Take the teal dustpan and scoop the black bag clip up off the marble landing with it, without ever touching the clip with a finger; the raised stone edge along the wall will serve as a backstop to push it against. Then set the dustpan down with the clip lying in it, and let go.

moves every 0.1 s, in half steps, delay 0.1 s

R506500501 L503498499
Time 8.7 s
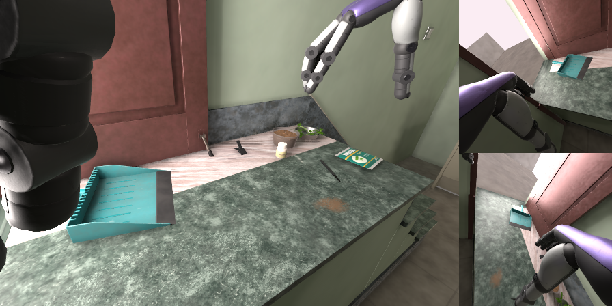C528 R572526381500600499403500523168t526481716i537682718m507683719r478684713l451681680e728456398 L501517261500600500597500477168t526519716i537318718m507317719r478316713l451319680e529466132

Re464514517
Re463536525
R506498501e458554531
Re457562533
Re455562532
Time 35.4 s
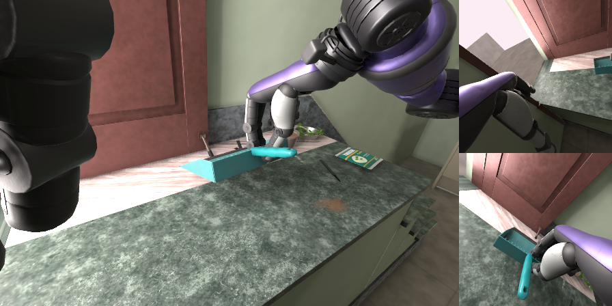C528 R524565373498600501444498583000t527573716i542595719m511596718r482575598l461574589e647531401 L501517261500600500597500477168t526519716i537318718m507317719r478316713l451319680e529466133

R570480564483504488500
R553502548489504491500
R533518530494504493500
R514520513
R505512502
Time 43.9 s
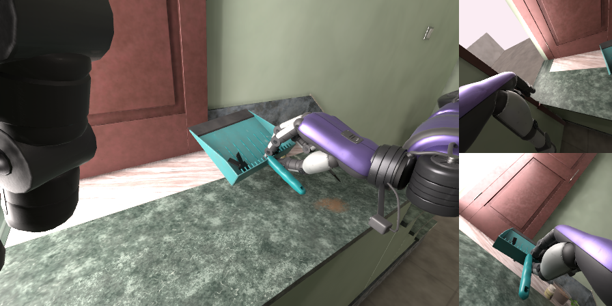C528 R532577384453566558455425549000t527572717i542595719m511596719r483575598l461574589e677543404 L501517261500600500597500477168t526519716i537318718m507317719r478316713l451319680e529466133

R507508499472500483500
R508512492478498486500
R507514494482500487500
R505518498483500490500
R503522499484500491500
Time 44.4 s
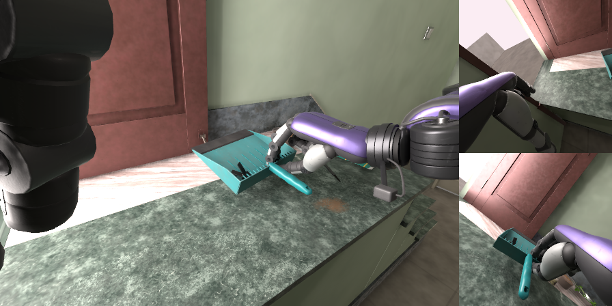C528 R534583382466585539445448565000t526572717i542595719m510596719r483575598l461574589e678537406 L501517261500600500597500477168t526519716i537318718m507317719r478316713l451319680e529466133

R503526499484500491500
R501526503488500492500
R501524503490498493500
R502518501493498497500
R501510503496500500500
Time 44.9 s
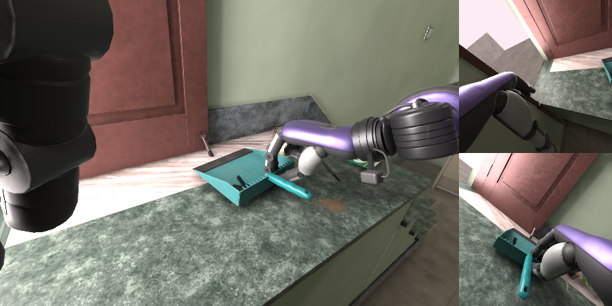C528 R535591382474593528440462571000t526572717i542595719m510596719r483575598l461574589e678536407 L501518261500600500597500477168t526519716i537318718m507317719r478316713l451319680e529466133

R502508501496500498500
R502506501496500498500e479510493
R500502500496500498500e478506495
R499498502496500498500
R502498501
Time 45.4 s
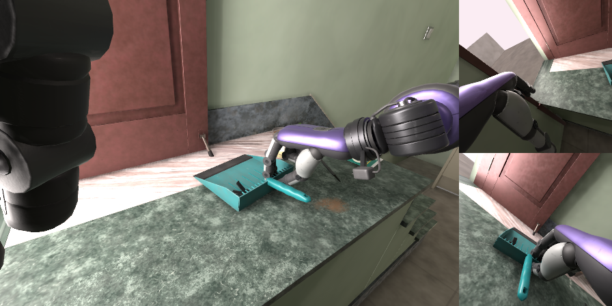C528 R535595382478595522439468572000t526572717i542595719m510596719r483575598l461574589e678535407 L501517261500600500597500477168t526519716i537318718m507317719r478316713l451319680e529466133

hold
hold
hold
R502500501498500499500t501515495i498491497m500491496
Rt500501500i500499500m500499500l500500501
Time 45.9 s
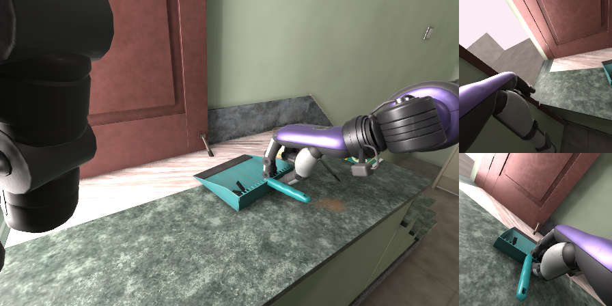C528 R535595382478595522439469573000t526572717i542595719m510596719r483575598l461574589e678535407 L501518261500600500597500477168t526519716i537318718m507317719r478316713l451319680e529466133

R503500499500500500500t500498500i500501500m500501500l500500501
R503500499t500497500i500502500m499503500l501500500
Rt500497499i500503499m500503499l501500500
Rt500493500i500506500m500506500r500499503l501499503
Rt500493500m501504500r501494506l501496508
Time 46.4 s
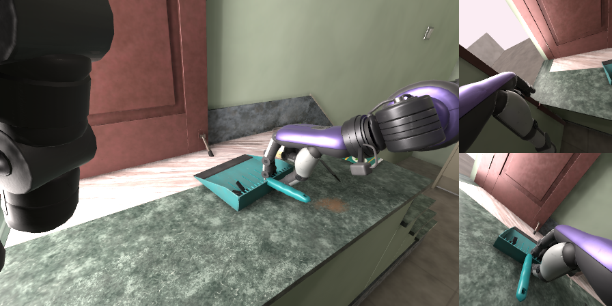C528 R535595382479595521438470573004t526568717i542598719m510599719r482575598l461574589e678535407 L501518261500600500597500477168t526519716i537318718m507317719r478316713l451319680e529466133

Rt500495501r500498508l501498506
R503492499t500491501i500507500m500507500r500499505l501497508
R503484499t500489501i500510500m500510500r499502508l501498507
R502468501l501498506
R502454501r499501505l501500503
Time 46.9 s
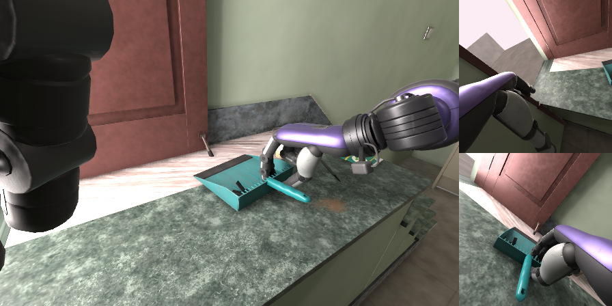C528 R535594382478595521438470573027t526556718i542608719m511609719r483572608l462569600e678534407 L501517261500600500597500477168t526519716i537318718m507317719r478316713l451319680e529466133

R502444501r500499503l501500502
R503442499
R500432500t500493500i500507500m500507500r500499502
R502420501t500484500i500515500m500515500r500499502
R502408501t500484500i500516500m500516500r500499502e463486499
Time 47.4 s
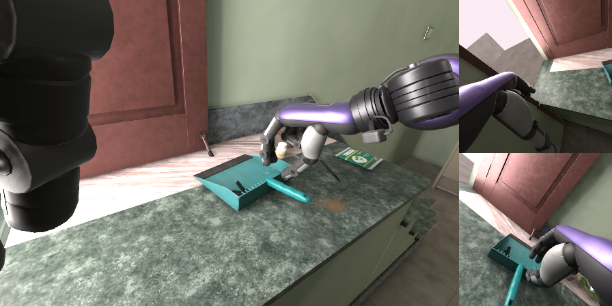C528 R535579382478595521439470573038t526550718i542614719m511614719r482572614l463568604e677531408 L501517261500600500597500477168t526519716i537318718m507317719r478316713l451319680e529466133

R502402501e459484499
R500414500
R501438498
R502464501
hold
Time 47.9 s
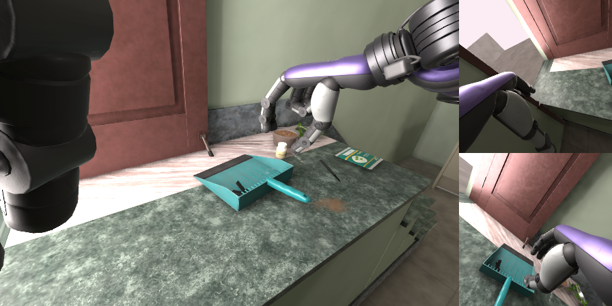C528 R535557382479595521438470573070t526534718i542630719m511630719r483571616l463568604e672525409 L501517261500600500597500477168t526519716i537318718m507317719r478316713l451319680e529466133

hold
hold
R503498499
hold
hold
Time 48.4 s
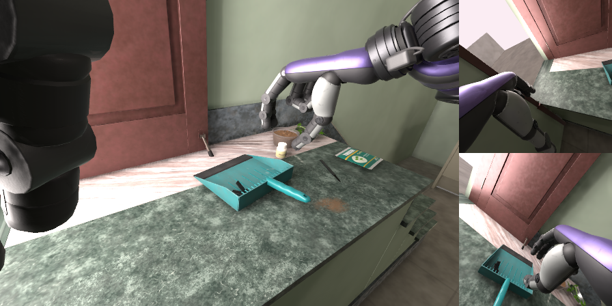C528 R535555382479595521438470573070t526534718i542630719m511630719r483571616l463568604e672525409 L501517261500600500597500477168t526519716i537318718m507317719r478316713l451319680e529466133

hold
hold
hold
hold
hold
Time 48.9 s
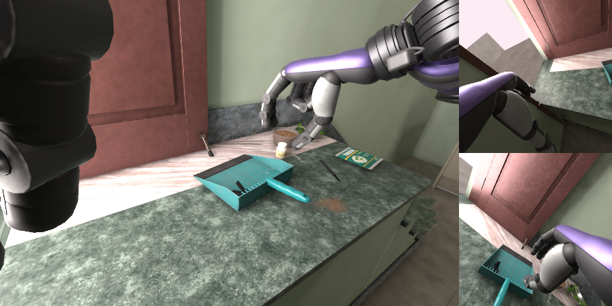C528 R535555382478595521438470573070t526534718i542630719m511630719r483571616l463568604e672525409 L501517261500600500597500477168t526519716i537318718m507317719r478316713l451319680e529466133

hold
hold
hold
hold
hold
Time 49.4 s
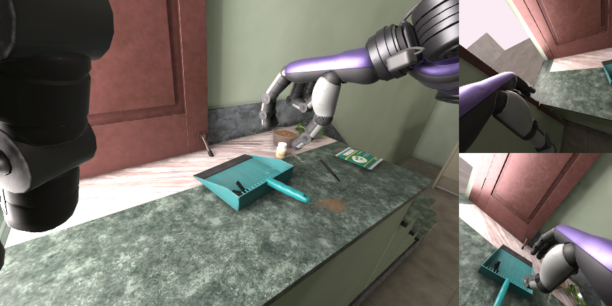C528 R535555382478595521438470573070t526534718i542630719m511630719r483571616l463568604e672525409 L501517261500600500597500477168t526519716i537318718m507317719r478316713l451319680e529466133

done
